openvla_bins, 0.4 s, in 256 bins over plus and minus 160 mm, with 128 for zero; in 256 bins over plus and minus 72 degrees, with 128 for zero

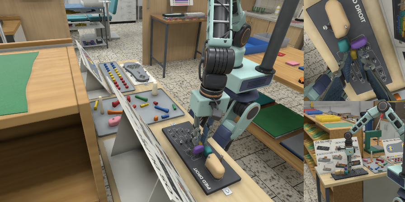R 164 129 650, -3 83 55, -97 11 -21, 19. Base. Camera 1389, 3 -83 -55

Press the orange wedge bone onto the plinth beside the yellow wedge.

101 94 139 127 146 140 49 128 128 128
